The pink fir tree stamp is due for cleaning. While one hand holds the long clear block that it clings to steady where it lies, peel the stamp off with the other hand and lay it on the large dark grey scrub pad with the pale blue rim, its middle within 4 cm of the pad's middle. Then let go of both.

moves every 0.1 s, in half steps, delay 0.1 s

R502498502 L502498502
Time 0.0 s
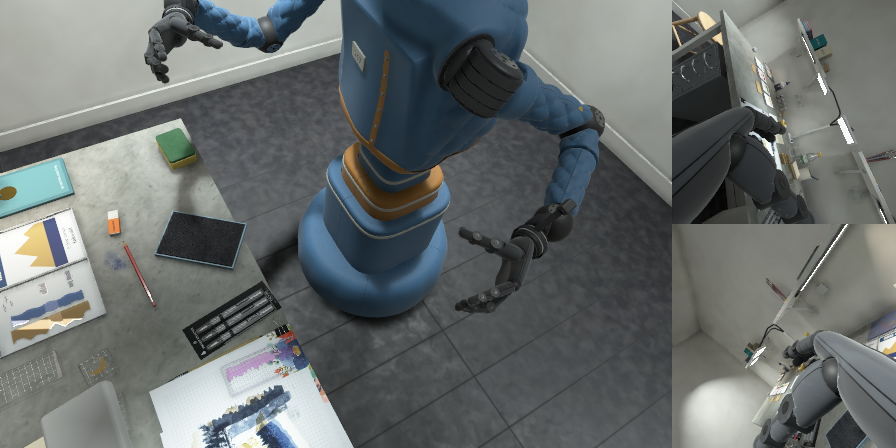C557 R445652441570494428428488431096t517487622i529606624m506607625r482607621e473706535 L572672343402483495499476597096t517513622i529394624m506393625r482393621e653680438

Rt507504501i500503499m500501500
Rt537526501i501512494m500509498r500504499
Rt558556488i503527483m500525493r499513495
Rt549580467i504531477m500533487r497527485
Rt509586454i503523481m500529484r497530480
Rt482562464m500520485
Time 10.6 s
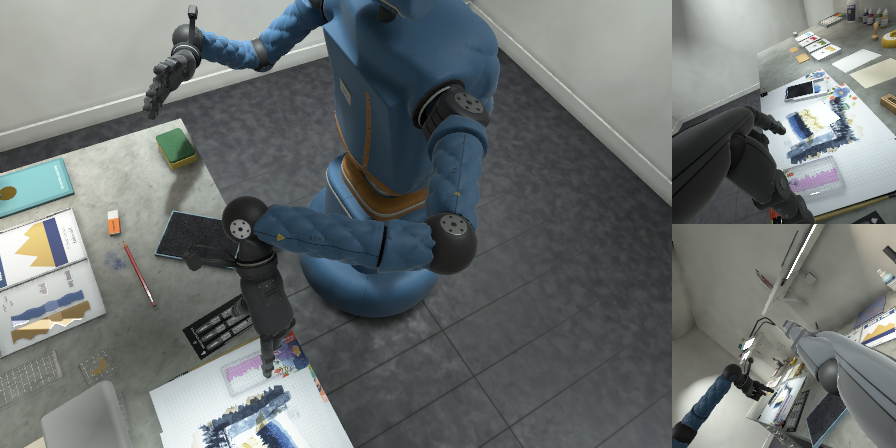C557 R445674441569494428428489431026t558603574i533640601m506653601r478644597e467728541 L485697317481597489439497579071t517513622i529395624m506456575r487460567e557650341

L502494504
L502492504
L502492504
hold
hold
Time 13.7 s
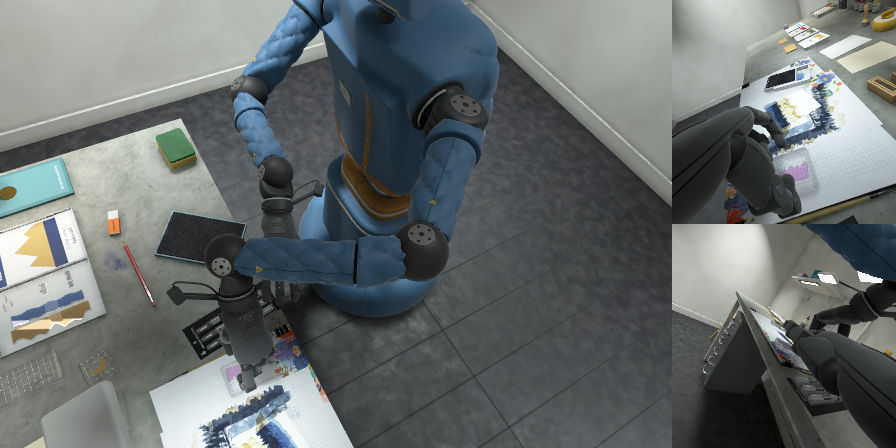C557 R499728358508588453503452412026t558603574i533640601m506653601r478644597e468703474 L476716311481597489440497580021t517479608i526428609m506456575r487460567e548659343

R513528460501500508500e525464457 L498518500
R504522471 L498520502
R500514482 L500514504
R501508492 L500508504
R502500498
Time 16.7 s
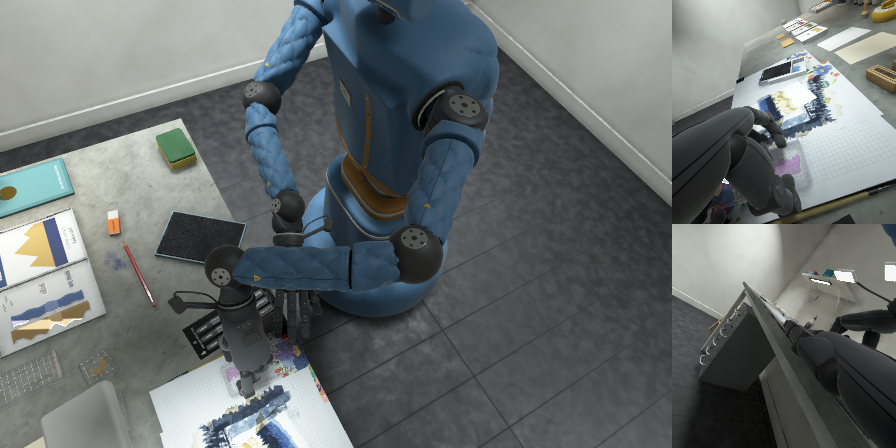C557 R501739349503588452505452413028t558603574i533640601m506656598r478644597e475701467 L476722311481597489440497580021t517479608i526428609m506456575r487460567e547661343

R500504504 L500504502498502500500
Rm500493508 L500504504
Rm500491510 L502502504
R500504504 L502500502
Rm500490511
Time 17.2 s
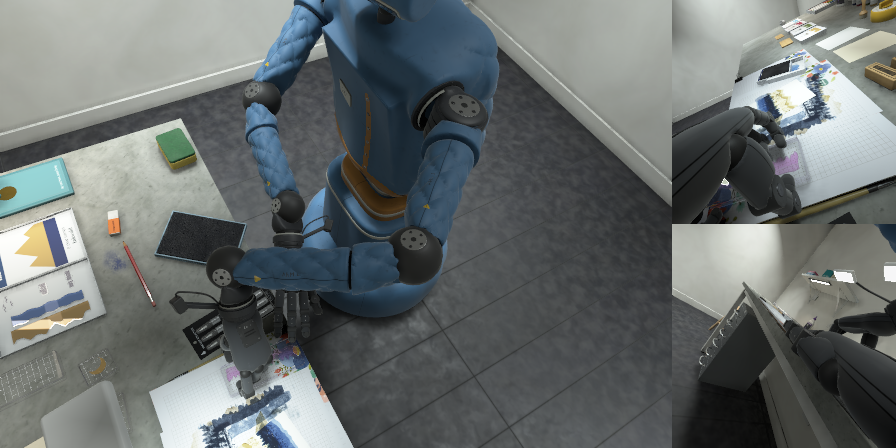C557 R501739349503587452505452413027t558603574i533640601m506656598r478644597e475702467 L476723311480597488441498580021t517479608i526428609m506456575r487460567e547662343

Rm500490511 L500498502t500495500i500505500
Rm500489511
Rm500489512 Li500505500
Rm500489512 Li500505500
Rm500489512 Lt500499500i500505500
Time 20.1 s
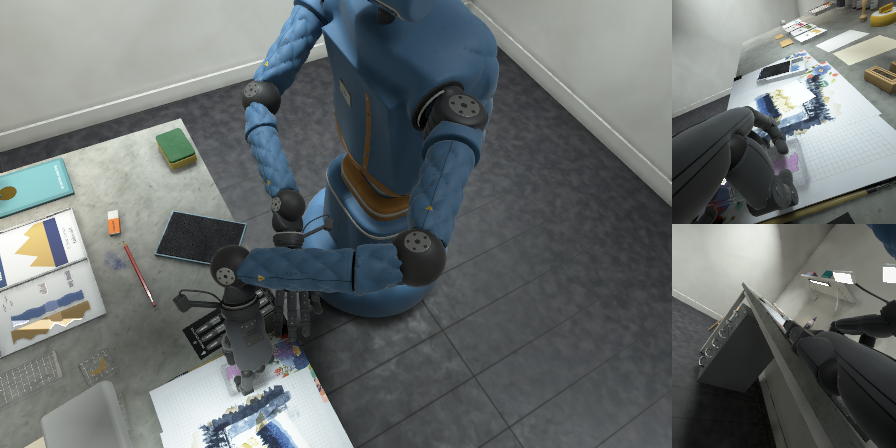C557 R501738348503587451505451413026t558603574i533640600m506652602r478644597e475701467 L476722311474595485441496580010t517473608i525437610m506455564r486458557e550662342

Rm500489510 L504482503494500513500
L504482503494500513500
Rm500490510 L504480503494500515500
Ri500503496m500490510 L504480503494500515500
Rm500490510 L502480504494500513500
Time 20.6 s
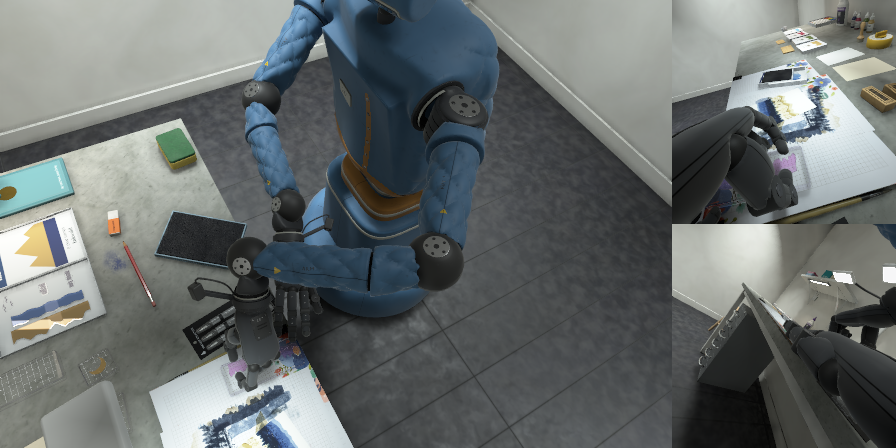C557 R501738348503587451505451413026t558603574i533640600m506653602r478644597e475701467 L476718311463591480441493581010t517473608i525438610m506455564r486458557e557662340

L498478502493500511500t501494497i499508496r500499499
L492472499497500506500t501496498i499506497m500500499
L485464494499500504500t501497499i500505498m500501500r500500501
Rm500490509 L483460494m500501501
L485462494m500500502e481480506
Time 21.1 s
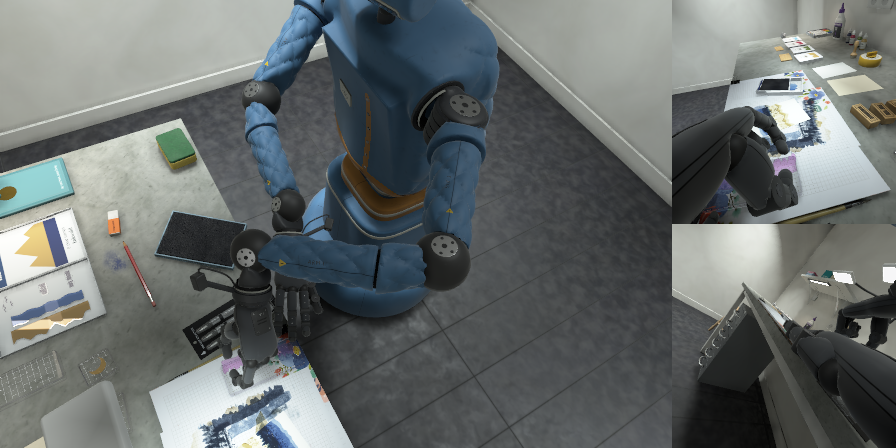C557 R501738349503587451505451413026t558603574i533640600m506652602r478644597e475701467 L473710310457587477442492581010t517473608i525438610m506456564r486457557e557660340

L485470496t501497498r500501501e481484506
L490478497
Rm500490510 L496488500
L500492502
hold
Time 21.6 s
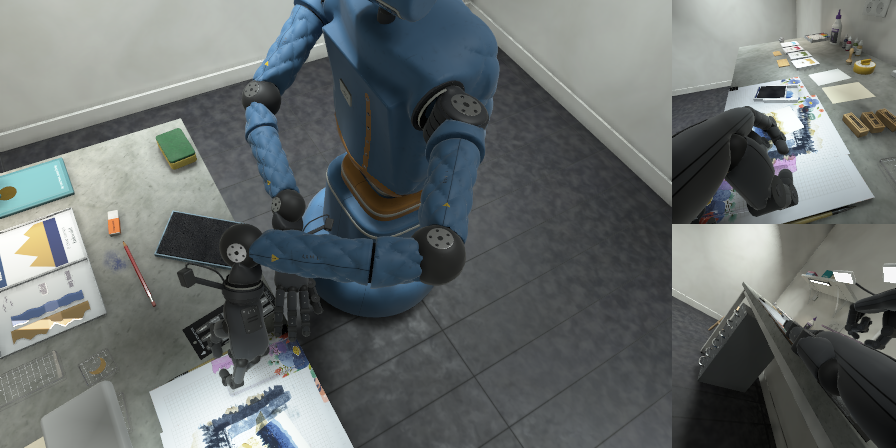C557 R501738349503587452505451413026t558603574i533640600m506652602r478644597e475701467 L471705308457587477442492581010t517473608i525438610m506455565r487458558e555657341

Rm500490510
hold
Rm500491510
hold
R500508504 L500498502
Rm500490510
R500506504
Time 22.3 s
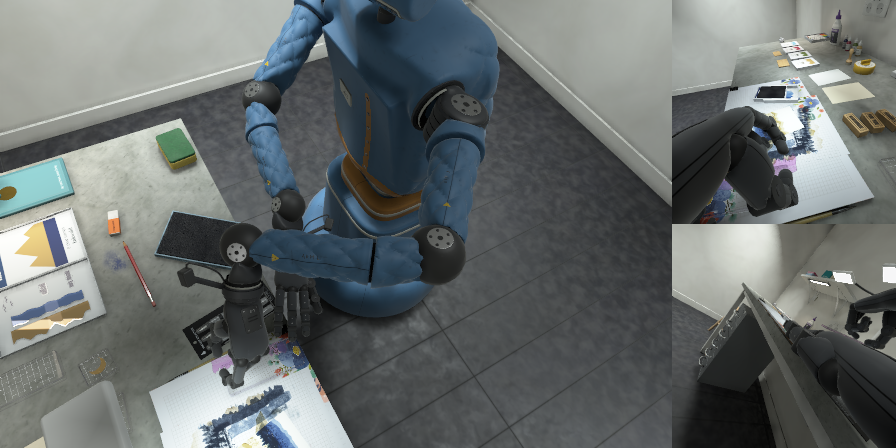C557 R501738348503587451505451413026t558603574i533640600m506652602r478644597e475701467 L471706308457587477442492581010t517473608i525438610m506455565r487458558e555657341

hold
Rm500490509
L500498504
Rm500491508 L496498513500502498500
L491498523500506498500
L481500545500512496500
L474504564501516492500
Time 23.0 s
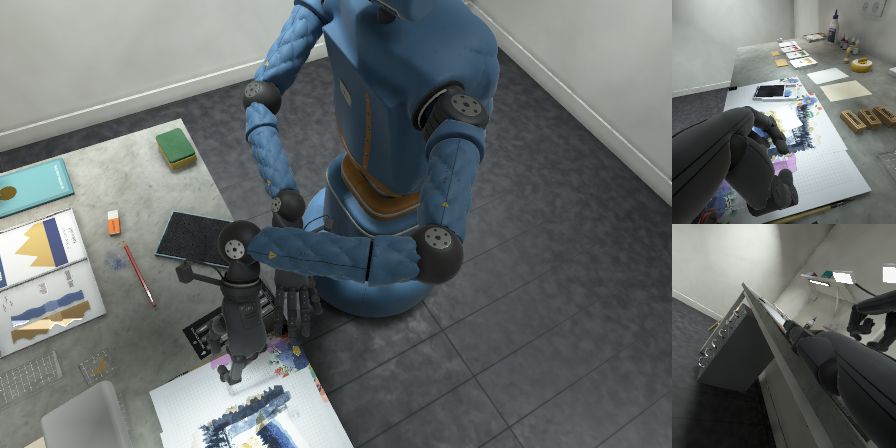C557 R501738348503587451505451413026t558603574i533640600m506653601r478644597e475701467 L469706314458588479446494584010t517473608i525438610m506455565r487458558e553658341

Rm500490510 L464506583501520490500e461498513
L459506594501524490500e452494518
L458506596501524490500e446496523
L458506596503524490500e447498525
R501508506 L458508598503526490500e445500527
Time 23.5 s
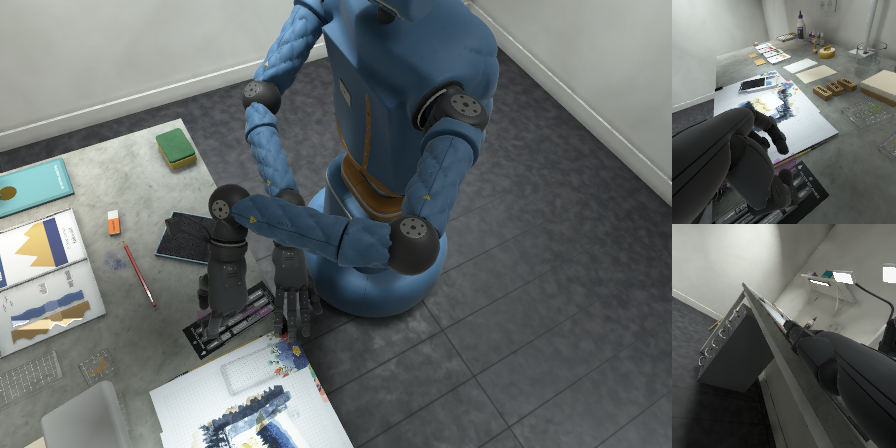C557 R501738348503587451505451413026t558603574i533640600m506652602r478644597e475701467 L459709336462592488462497593010t517473608i525438610m506455565r487458558e540656346

L458506598501526490500e441500532
L458506596500526488500e442502535
L458506596503526490500e440504540
L458508596503524490500e443502543
L458508596501524490500e440504550
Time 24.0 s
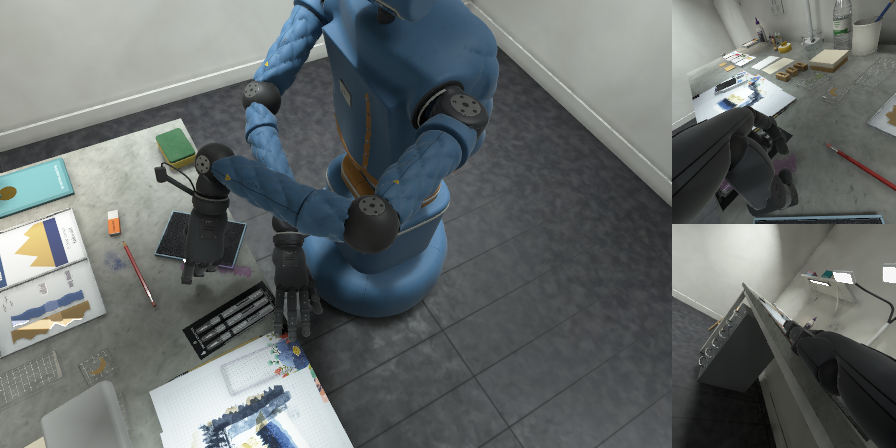C557 R501738349503587451505451413026t558603574i533640600m506653601r478644597e475701467 L446712363471596498486498599010t517473608i525438610m506455565r487458558e525656356

L462514585501520492500e447510547
L469522574501516494500e455514544
R500508504m500490511 L475530560501510496500
L481536545
L488536530500502500500
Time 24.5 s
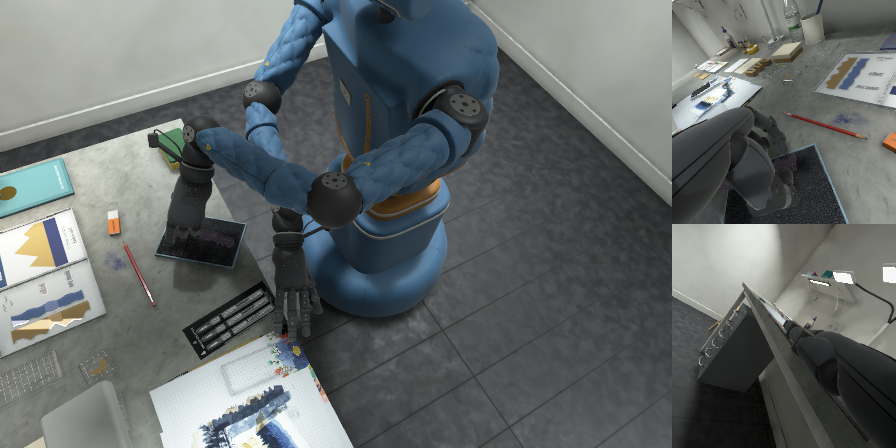C557 R501738349503587451505451413027t558603574i533640600m506653601r478644597e475701467 L437720384478597503500497600010t517473608i525438610m506455565r487458558e513660367

Rm500491510 L492532519
Rm500491509 L497526510
Rm500491510 L501518506
Rm500490510 L500510502
Rm500491510 L502504502
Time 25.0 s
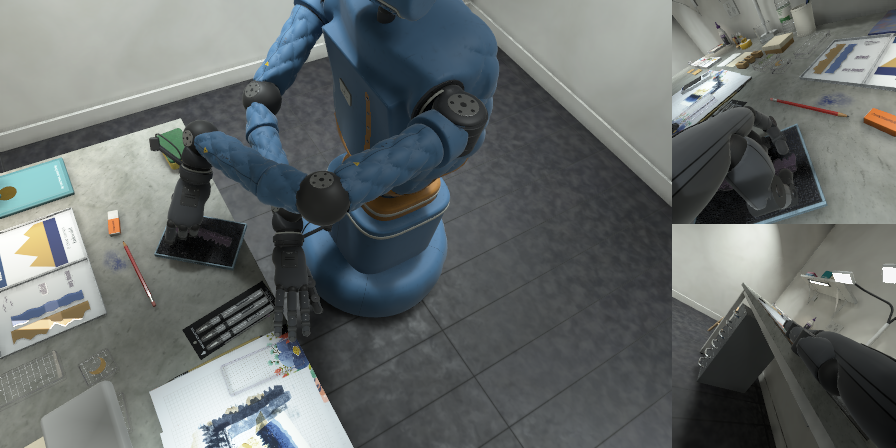C557 R501738349503587451505451413027t558603574i533640600m506654601r478644597e475701467 L436726387478597503501497600010t517473608i525438610m506455565r487458558e511664370

L502500502
Rm500490510
Rm500490509 Lt501496499i499506497
Rm500490509 Lt501495498i499507496m500500499r500499499
Rm500491508 Lt501496498i499506497
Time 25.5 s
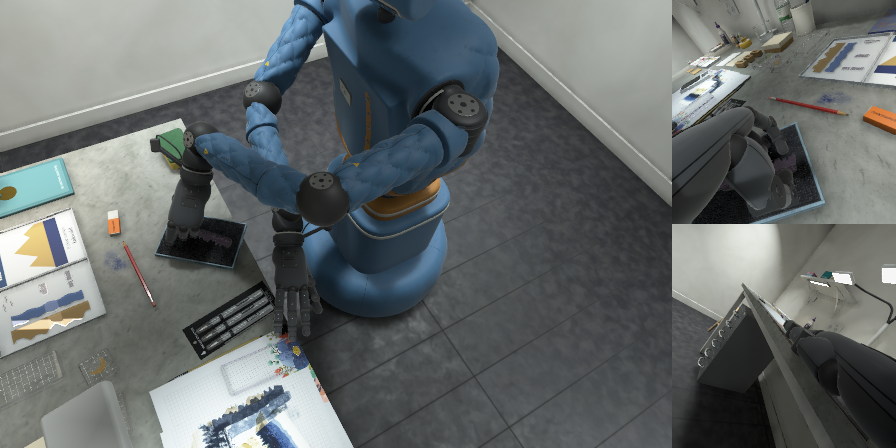C557 R501738349503587451505451413026t558603574i533640600m506653601r478644597e475701467 L436727387477597503501497600010t517473608i525438610m506455565r487458558e511665370

Ri500500499m500490509 Lt501498499i500502499r500500499
Lt500501500i500499500m500500501r500501501
Ri500500499m500489511 Lm500500501
Ri501504494 Lt500503500i500498500
Rm500488511 Lt500503501i500497500
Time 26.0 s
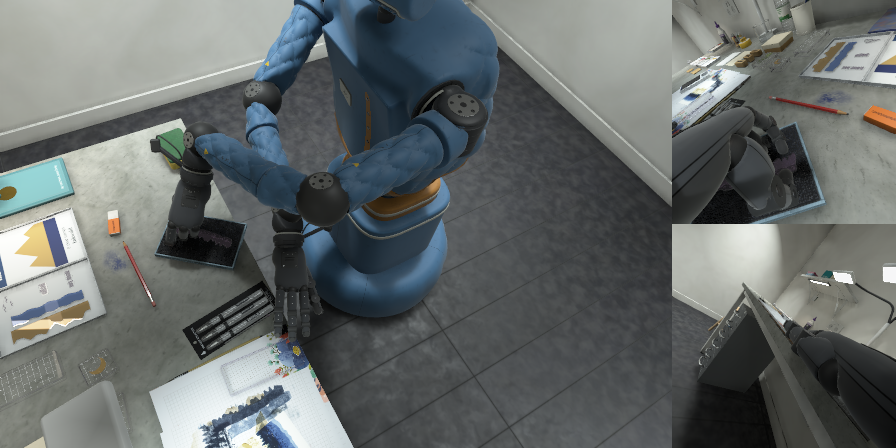C557 R501738348503587451505451413025t558603574i533637603m506653600r478644597e475701467 L436727387478597503501497600011t517474608i525437610m506455565r487458558e511665369

Lt500506501i501494500m500500501r500500501
Rm500489511 Lt500505500i501494500m500501505r500501504
Rm500491510 Li501497500m500500506r500501505
Lm500500506r500501505
Rm500488512 Lt500499500m500500505r500500505
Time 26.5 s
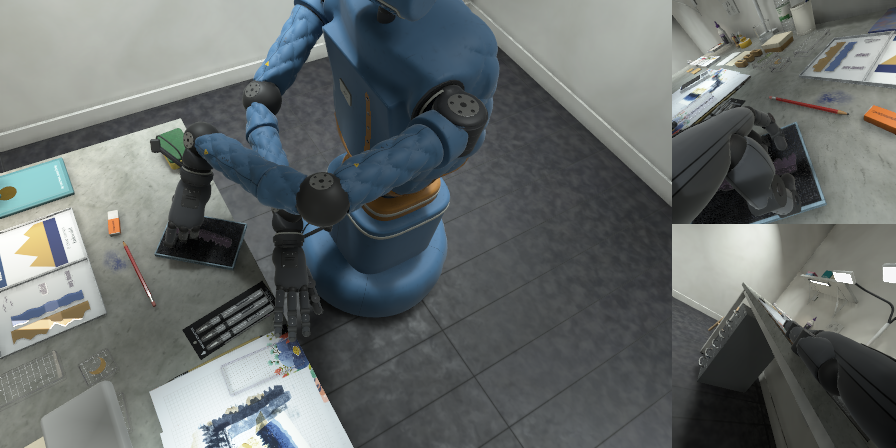C557 R501738349503587451505451413027t558603574i533640600m506653601r478644597e475701467 L436727387478597503501497600020t517480608i526431609m506456571r487460563e511665369

Rm500489512 L500494502t500498499i500502499r500500503
R499502504 L502486502t500495499i499505498m500501500r500499500
R499498506m500489511 L504472498t500498500i500499500m500500501r500500501
R501492510m500488511 L507458493i500498501e505476493
R502486520m500488510 L515446488m500500501e514468484
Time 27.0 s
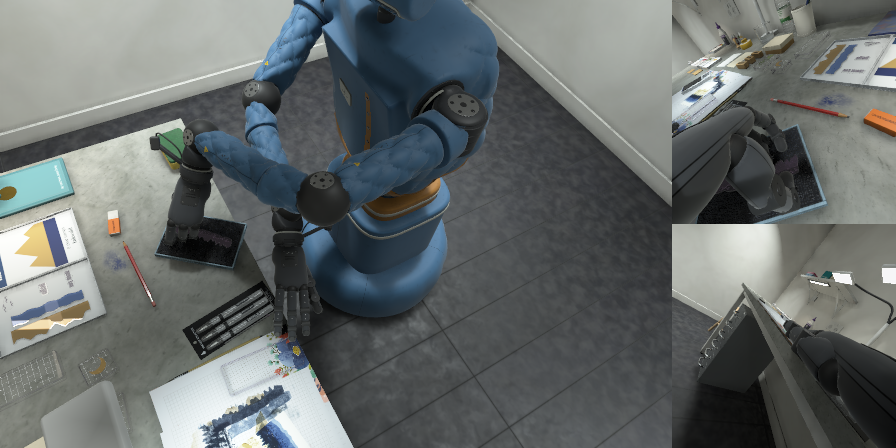C557 R501737349503587451506451413025t558603574i533640600m506651604r478644597e474701467 L436723386478597503501497600015t517476607i526432609m506456574r487459566e512661368

R504484534m500491508 L524436483e521466477
R508482551m500493506 L531428476e529464472
R512482565m500494505 L535426471e533462472
R512482565m500505496 L533432474
R511484557m500509492 L527442476
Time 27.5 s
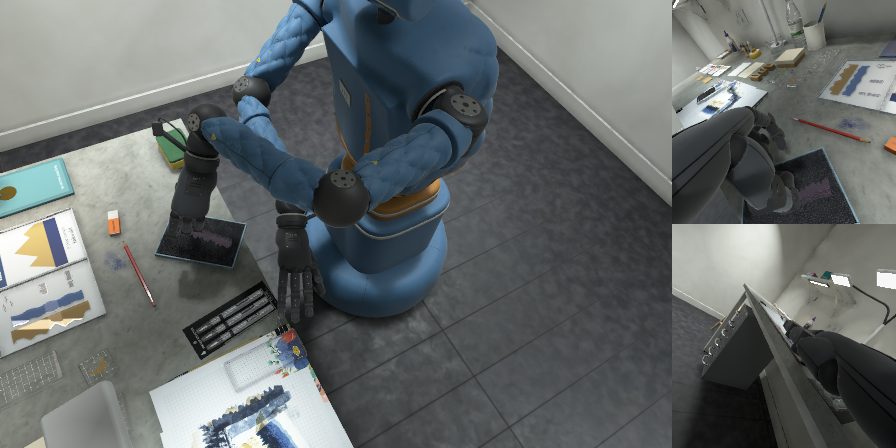C557 R503733361503588453505453412020t558603574i533640600m506640613r478644597e466705477 L443705380477597503501497600016t517476608i526431609m506456575r487460567e521651361

R507488543m500509491 L520458483
R505490528m500506493 L513472490
R504494514m500504496 L508486497
hold
hold
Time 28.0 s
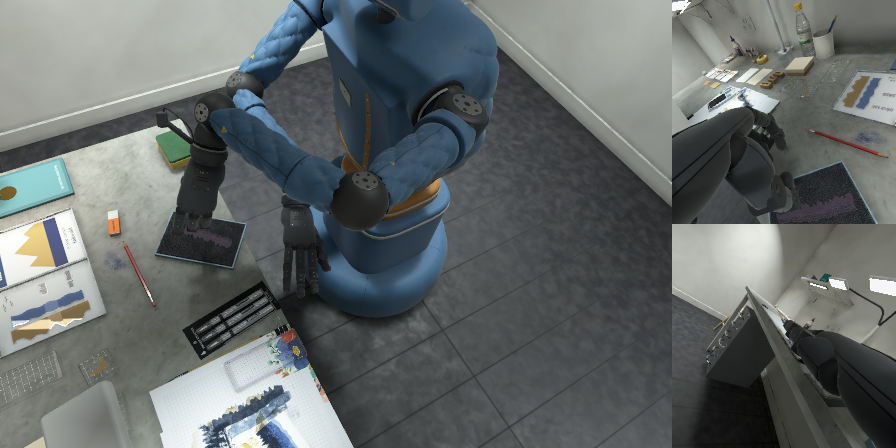C557 R505731369503588453505453412026t558603574i533640600m506653602r478644597e463707481 L447697376477597503501497600016t517476608i526431609m506456575r487460567e524648358

hold
hold
hold
hold
hold
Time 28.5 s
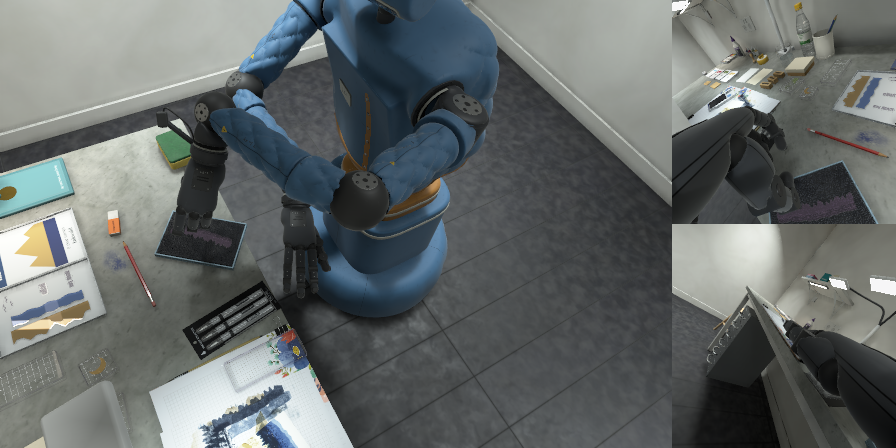C557 R504731369503588453505453412026t558603574i533640600m506653602r478644597e463706481 L447697376478597503501497600016t517476608i526431609m506456575r487460567e524648358

hold
hold
L500496502
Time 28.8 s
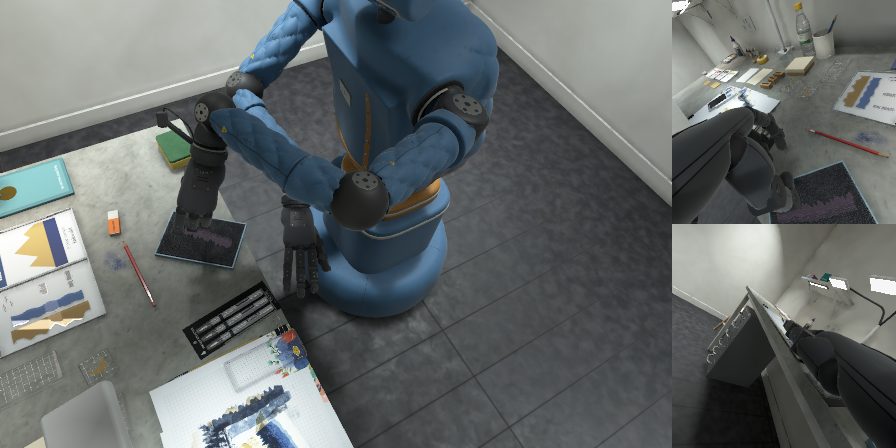C557 R504731369503588453505453412026t558603574i533640600m506653602r478644597e463706481 L447697376478597503501497600016t517476608i526431609m506456575r487460567e524648358

done
